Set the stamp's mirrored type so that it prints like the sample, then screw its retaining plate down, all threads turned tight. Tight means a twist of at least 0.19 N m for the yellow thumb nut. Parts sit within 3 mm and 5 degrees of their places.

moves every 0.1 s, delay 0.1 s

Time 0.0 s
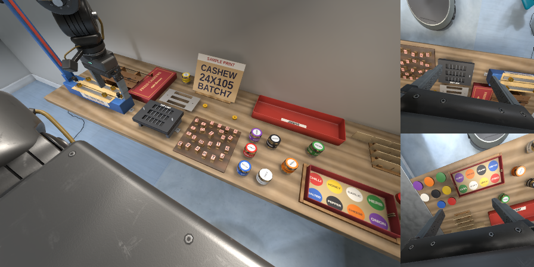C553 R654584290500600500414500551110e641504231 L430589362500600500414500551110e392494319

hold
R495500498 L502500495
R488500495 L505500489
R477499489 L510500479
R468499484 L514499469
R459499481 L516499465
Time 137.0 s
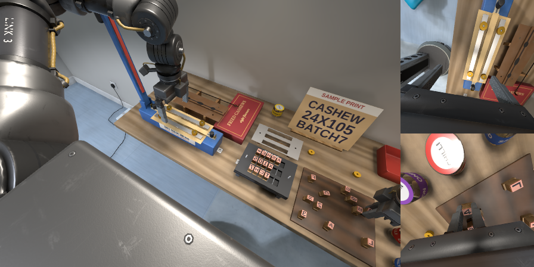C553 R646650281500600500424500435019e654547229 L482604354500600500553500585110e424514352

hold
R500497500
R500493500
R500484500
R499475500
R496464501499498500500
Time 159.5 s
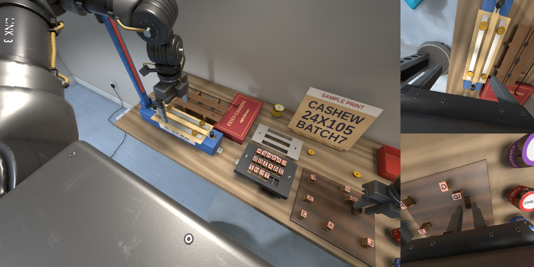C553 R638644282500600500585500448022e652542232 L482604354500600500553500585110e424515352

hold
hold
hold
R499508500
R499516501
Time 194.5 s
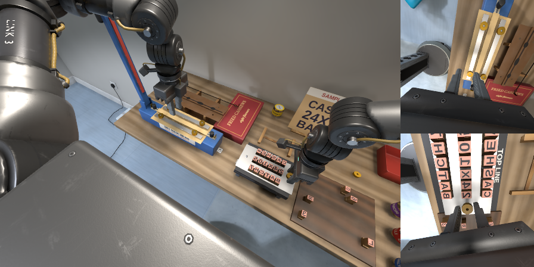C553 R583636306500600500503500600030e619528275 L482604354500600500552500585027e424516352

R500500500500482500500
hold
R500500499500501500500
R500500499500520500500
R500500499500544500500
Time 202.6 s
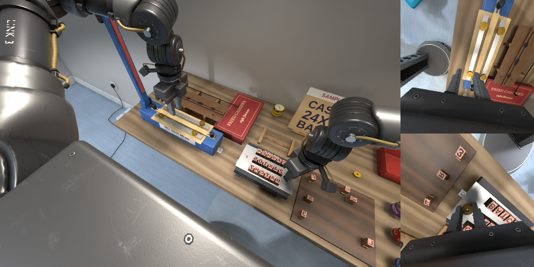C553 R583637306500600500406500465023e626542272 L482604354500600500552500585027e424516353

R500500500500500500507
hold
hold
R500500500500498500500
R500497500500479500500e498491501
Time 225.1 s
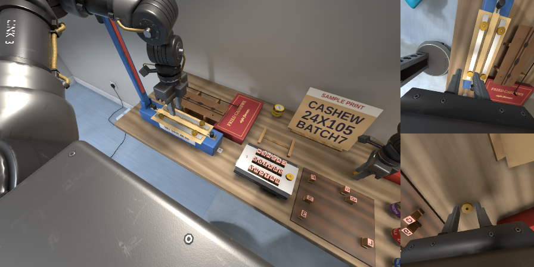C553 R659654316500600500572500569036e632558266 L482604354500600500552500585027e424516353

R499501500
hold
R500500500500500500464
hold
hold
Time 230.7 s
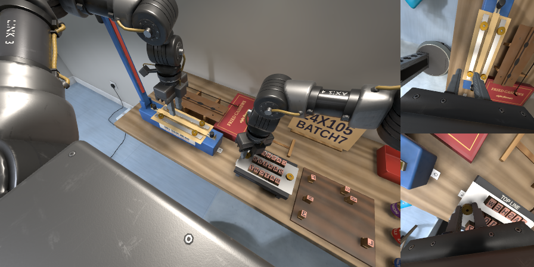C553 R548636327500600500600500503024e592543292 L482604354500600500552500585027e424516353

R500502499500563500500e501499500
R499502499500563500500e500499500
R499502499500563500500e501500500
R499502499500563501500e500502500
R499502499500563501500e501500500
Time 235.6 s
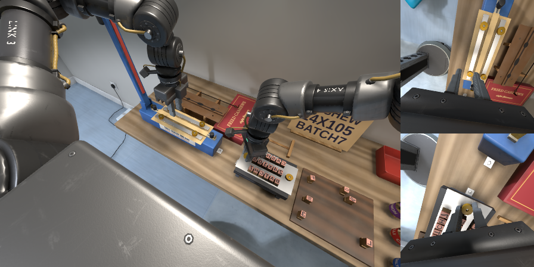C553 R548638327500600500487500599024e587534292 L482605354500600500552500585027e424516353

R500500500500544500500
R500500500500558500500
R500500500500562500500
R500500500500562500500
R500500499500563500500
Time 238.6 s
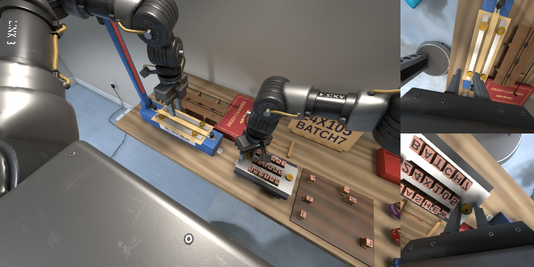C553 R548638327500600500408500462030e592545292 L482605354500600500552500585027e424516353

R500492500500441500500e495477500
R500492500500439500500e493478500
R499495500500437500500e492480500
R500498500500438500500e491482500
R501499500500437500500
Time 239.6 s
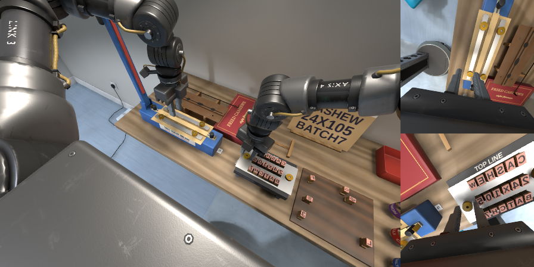C553 R548635327500600500584500445030e587531292 L482605354500600500552500585027e424516353

R500500500500438500500e500500500
R500500500500438500500e499499500
R500502500500438500500e501502500
R500504500500437500500e500505501
R501507500500437500500e502509501
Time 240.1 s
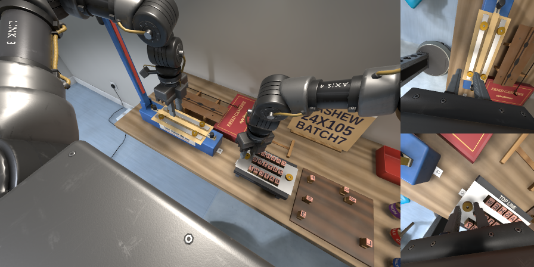C553 R548635327500600500586500551030e586532292 L482605354500600500552500585027e424516353

R500508500500437500500e501508501
R500505500500438500500e499504501
R500502500500439500470e502503500
R500500500500458500500
R500500499500481500500
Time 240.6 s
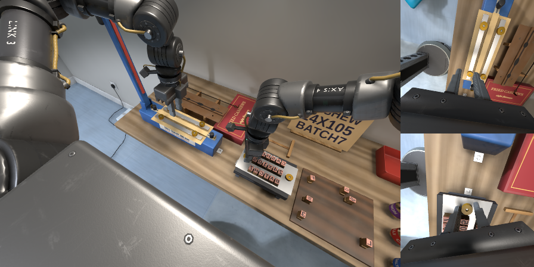C553 R548638327500600500491500600029e587534292 L482605354500600500552500585027e424516353

hold
hold
hold
R500500500500502500500
R500500500500520500500
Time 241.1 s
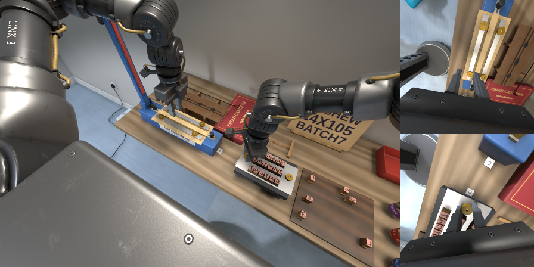C553 R548638327500600500487500599023e587534292 L482605354500600500552500585027e424516353

R500500500500544500500
R500500500500558500500
R500500500500562500500
R500500500500563500500
R500500500501563500500
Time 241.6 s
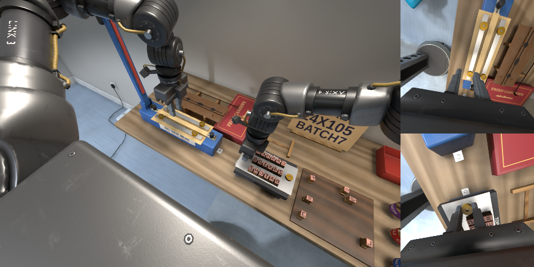C553 R548638327500600500581500559023e590542292 L482605354500600500552500585027e424516353

R500500499501562500500e505510499
R500500499500563500500e503504500
R500500499500562500500e500499500
R500500499500562500500e501501500
R500500499500563500500e499500499
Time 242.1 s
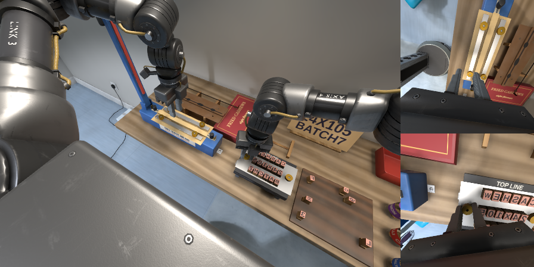C553 R548639327500600500593500463023e592545292 L482606354500600500552500585027e424517353

R499500499500563500500e499502500
R499500499500562500500e499501500
R499500499500563500500e501499500
R499500500500563500500e501501501
R499500500500563500500e501499501
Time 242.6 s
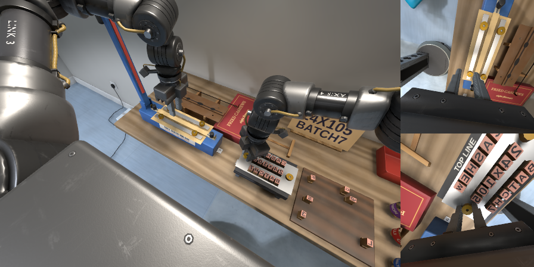C553 R548638327500600500506500400023e592545292 L482605354500600500552500585027e424516353

R499500500500562500500e499501500
R499500500500562500500e500500500
R499500500501563500500e502498500
R499500500501562500500e502499500
R499500500500543500500
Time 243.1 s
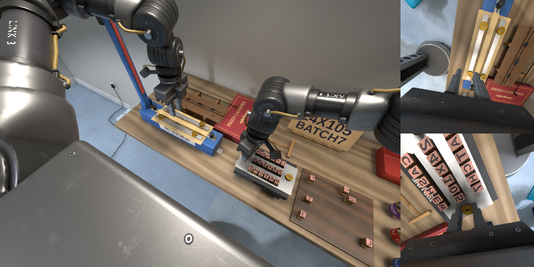C553 R548639327500600500413500450023e592545292 L482606354500600500552500585027e424517353

R499500500500519500500
hold
hold
R499500500500499500510
R499500500500499500507
hold
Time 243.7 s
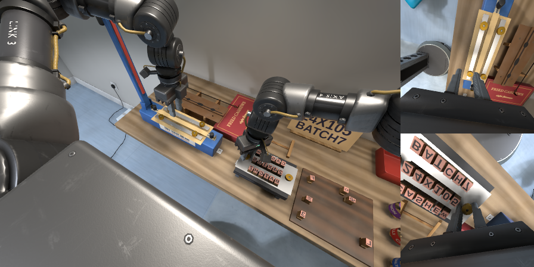C553 R548639327500600500406500465023e592546292 L482606354500600500552500585027e424517353

hold
R501500500500498500500
R501497500500480500500
R501493500500456500500
R500491500500442500500e495478500
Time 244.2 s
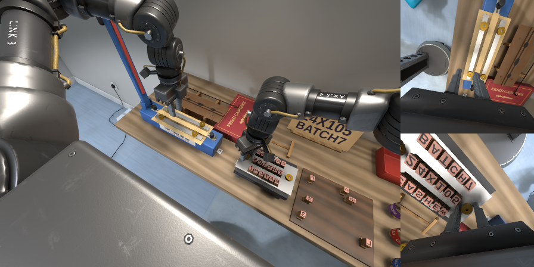C553 R548637327500600500428500430030e591543292 L482606354500600500552500585027e424517353

R500492500500439500500e492476500
R500495500500438500500e492480500
R500497500500437500500e491482500
R500499500500437500500
R500500499500438500500e494490500
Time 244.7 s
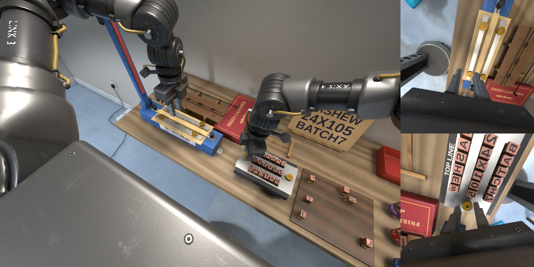C553 R548635327500600500520500402030e587532292 L482605354500600500552500585027e424516353

R500500500500438500500
R501500500500437500500e499499500
R500499500500437500500e502503500
R500500499500438500500
R500500500500438501500e501501500
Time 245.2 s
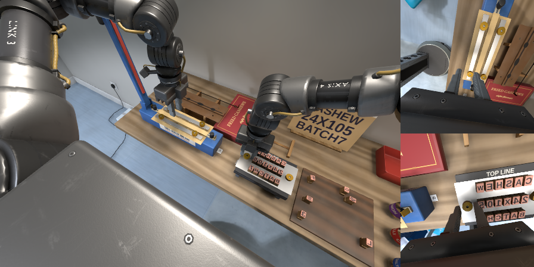C553 R548635327500600500597500475030e586531292 L482605354500600500552500585027e424516353

R500500500500437500500e501501500
R501502500500438500500e501502500
R500505500500438500500e499504501
R500508499500438500500e502508501
R500508499500437500500e502508501
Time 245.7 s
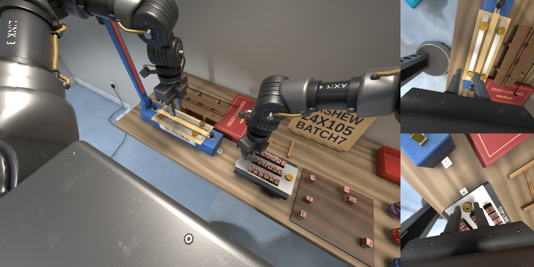C553 R548637327500600500564500577030e586533292 L482605354500600500552500585027e424516353

R500505500500438500500e500506501
R500502500500439500471e502504500
R500500500500457500500
R500500500500481500500
hold
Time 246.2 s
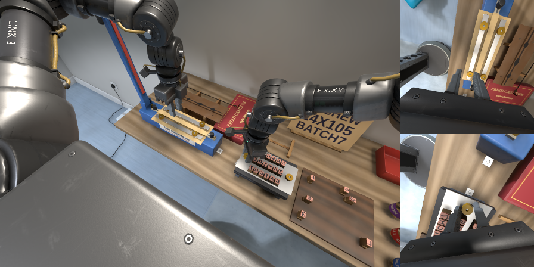C553 R548638327500600500487500599024e587534292 L482605354500600500552500585027e424516353

R500500500500502500500
R500500500500520500500
R500500500500544500500
R500500500500559500500
R500500500500563500500
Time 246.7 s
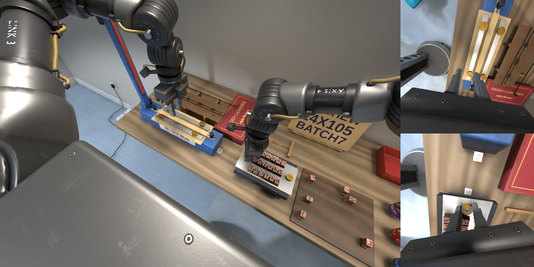C553 R548638327500600500538500593024e589538292 L482605354500600500552500585027e424516353

R500500500500562500500
R500500500500563500500
R500500500500562500500e506512500
R500500500501562500500e502505499
R500500500501563500500e502499500
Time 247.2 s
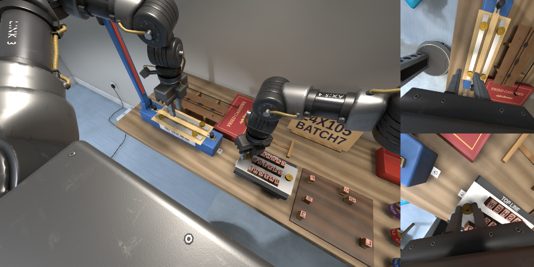C553 R548639327500600500600500507024e591545292 L482606354500600500552500585027e424517353

R500500499500563500500e502500500
R500500499500562500500e500499500
R499500500500562500500e499502500
R499500500500562500500e501501501
R499500500500562500500e501499501
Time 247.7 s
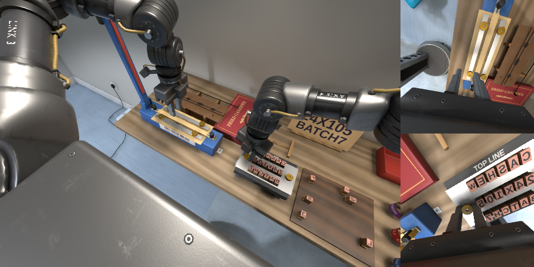C553 R548638327500600500549500413024e592545292 L482605354500600500552500585027e424516353

R499500500500562500500e499501500
R499500500500563500500e499499500
R499500500500562500500e500501500
R499500500500562500500e500500500
R499500500501563500500e501499500
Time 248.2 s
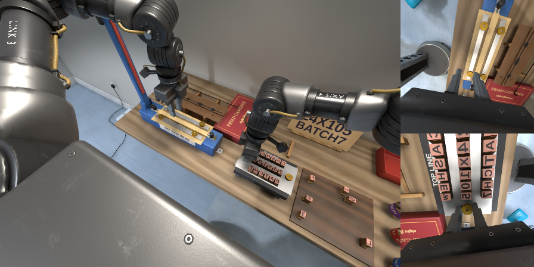C553 R548638327500600500434500425024e591545292 L482605354500600500552500585027e424516353

R499500500501561500500e502500500
R499500500500543500500
R499500500500519500500
hold
hold
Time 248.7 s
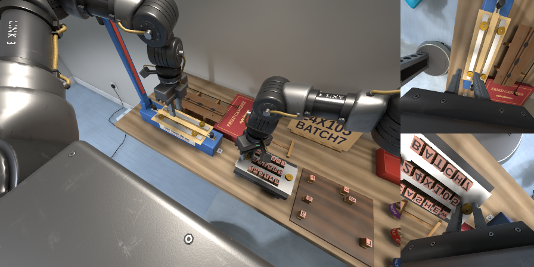C553 R548638327500600500406500465024e592546292 L482605354500600500552500585027e424516353

R500500500500499500510
R500500500500499500506
hold
hold
R500500500500498500500
R500497500500480500500
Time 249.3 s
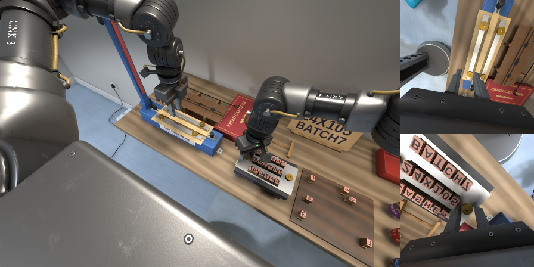C553 R548638327500600500408500461030e592546292 L482605354500600500552500585027e424516353

R500493500500456500500e498483500
R500491500500442500500e495476500
R500492499500439500500e495475499
R500494499500437500500
R500497500500437500500
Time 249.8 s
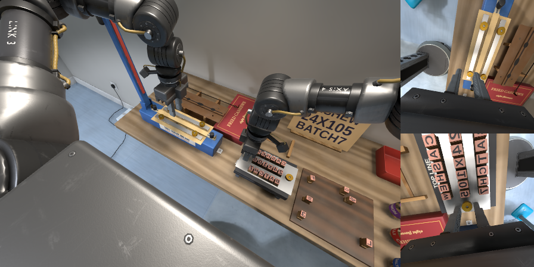C553 R548635327500600500476500403030e589536292 L482605354500600500552500585027e424516353

R500499500500438500500
R500500500500438500500
R501500500500438500500e495491500
R501500500500438500500e499498500
R500500500500438500500e501501500
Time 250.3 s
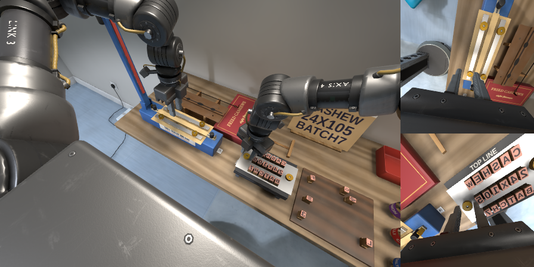C553 R548635327500600500583500445030e587531292 L482605354500600500552500585027e424516353

R500500500500437500500e500500500
R500499500500437500500e500500500
R500500499500438500500e500500500
R500503499500438500500e501502500
R500505500500438500500e500505501
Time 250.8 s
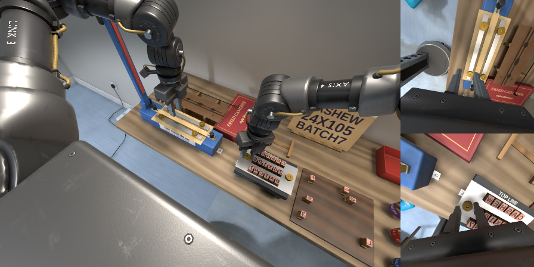C553 R548635327500600500586500551030e586531292 L482605354500600500552500585027e424516353

R501508500500438500500e503510501
R500508500500438500500e502508501
R500506500500437500500e500505501
R500502500500439500470e499504501
R500501500500457500500
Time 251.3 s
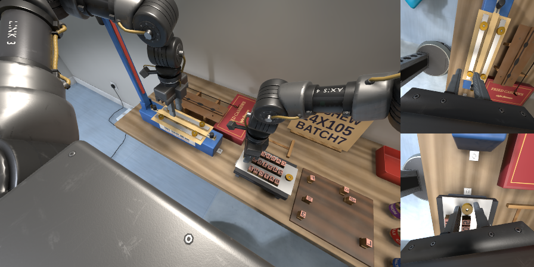C553 R548638327500600500503500600030e587535292 L482605354500600500552500585027e424516353

R500500500500482500500
R500500500500496500500
R500500500500501500500
R500500500500520500500
R500500500500545500500
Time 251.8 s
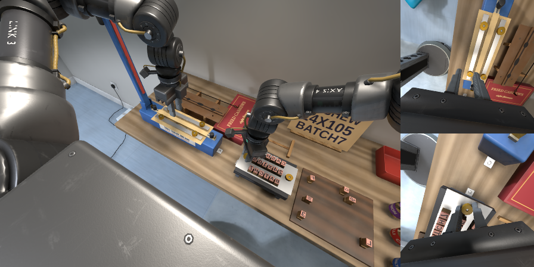C553 R548638327500600500497500600024e587535292 L482605354500600500552500585027e424516353

R500500500500559500500
R500500500500562500500
R500500500500562500500
R500500499500563500500
R500500499500562500500e505512499
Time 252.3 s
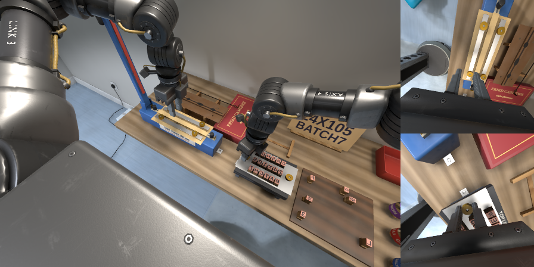C553 R548638327500600500587500549024e591544292 L482605354500600500552500585027e424516353

R500500499500562500500e504506500
R500500499500562500500e501499500
R500500499500563500500e501500500
R499500499500563500500e500500500
R499500499500563500500e500500500
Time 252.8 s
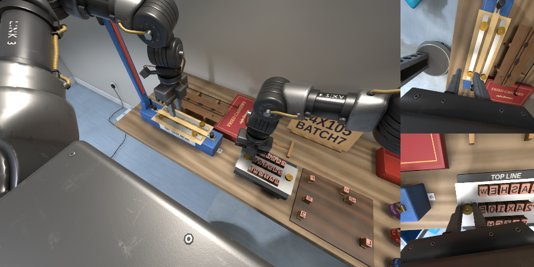C553 R548639327500600500582500443024e592545292 L482606354500600500552500585027e424517353

R499500499500563500500e499499500
R499500499500562500500e499499500
R499500500500562500500e500503500
R499500500500563500500e499501500
R499500500500563500500e499502500
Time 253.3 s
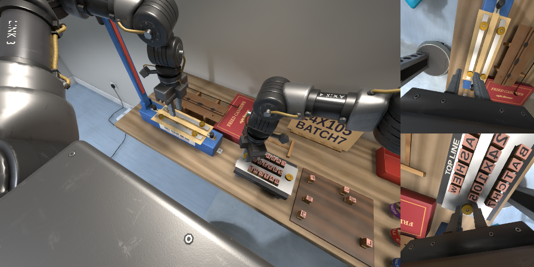C553 R548638327500600500484500401024e592545292 L482605354500600500552500585027e424516353

R499500500500562500500e499500500
R499500500500562500500e499500500
R499500500500561500500e502500501
R499500500501543500500
R499500500501519500500
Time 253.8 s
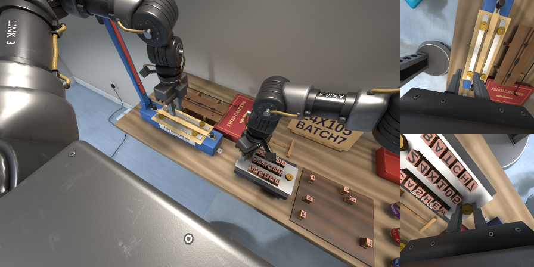C553 R548639327500600500408500462024e592546292 L482606354500600500552500585027e424517353

hold
hold
R499500500500499501510
R499500500500499501506
hold
hold
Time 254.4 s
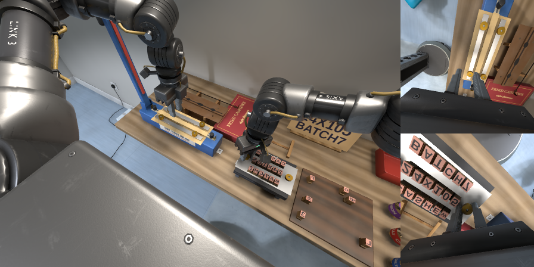C553 R548639327500600500406500465032e592547292 L482606354500600500552500585027e424517353

R501500500500498500500
R501497500500481500500
R501493500500459500500e497482500
R500491500500446500500e495476500
R500491500500443499500
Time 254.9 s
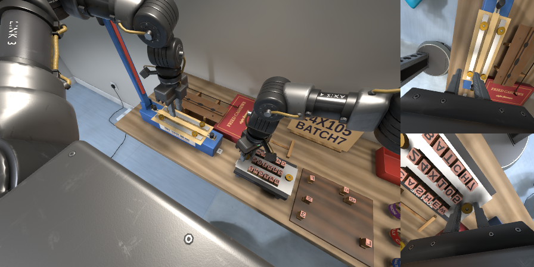C553 R548637327500600500426500433030e591540292 L482605354500600500552500585027e424516353

R499493500500443500500
R500497499500442500500
R501500499500442500500e492485500
R501500500500442500500
R500499500500442500500e494490500
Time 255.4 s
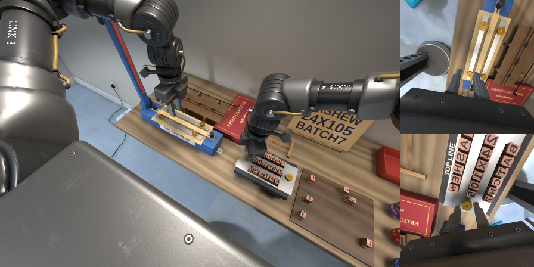C553 R548635327500600500531500405030e587532292 L482605354500600500552500585027e424516353

R500499500500443500500
R500500500500443500500e500500500
R500500500500442500500e501502500
R500501500500442500500e501502500
R500501500500442500500e501502500
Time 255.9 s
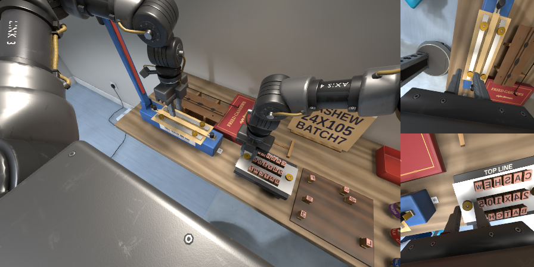C553 R548635327500600500597500477030e586531292 L482605354500600500552500585027e424516353

R500503499500442500500e502503500
R500506500500442500500e500505501
R500509500500442500500e502508501
R500509500500442500500e503511501
R501505500500442500500e500506501
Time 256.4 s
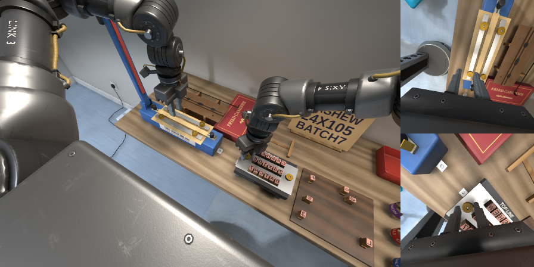C553 R548638327500600500569500572030e587534292 L482605354500600500552500585027e424516353

R500502500500443500470e501502500
R500500500500460500500
R500500500500483500500
R500499500500496500500
R500499500500501500500
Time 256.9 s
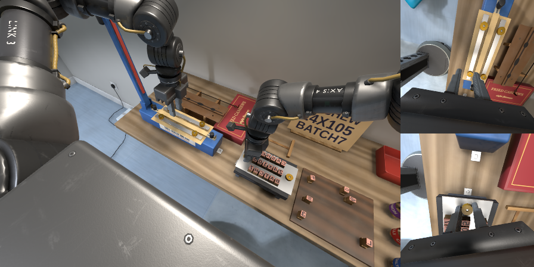C553 R548639327500600500520500598024e587534292 L482605354500600500552500585027e424516353

R500499500500518500500
R500500500500540500500
R500500500500554500500
R500500500500557500500
R500500499500557500500
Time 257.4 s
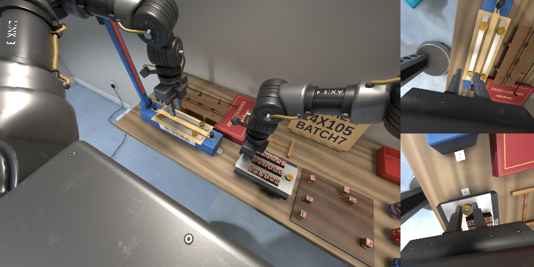C553 R548639327501600500576500564024e589540292 L482605354500600500552500585027e424516353

R500500499500557501500
R500500499500557501500
R500500499500556500500e503505500
R500500499500556500500
R499500499500557500500e499499500
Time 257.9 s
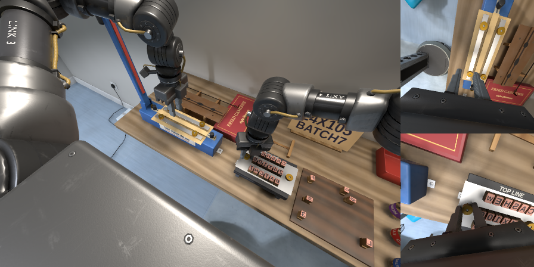C553 R548639327500600500598500479024e592546292 L482606354500600500552500585027e424516353

R499500499500556500500
R499500499500556500500e499499500
R499500499500557500500e500502500
R499500499500555500500e501498501
R499500500500538500500
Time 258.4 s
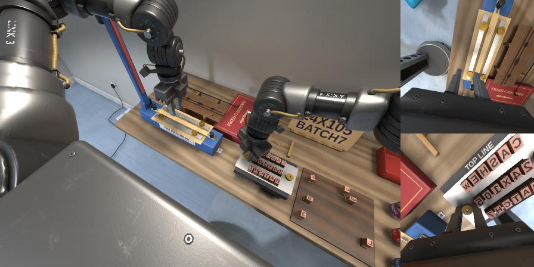C553 R548639327500600500533500406024e592546292 L482605354500600500552500585027e424516353

R499500500500517500500
hold
hold
R499500500500521501500e501500499 Le500500499
R499500500500538501500e500499499
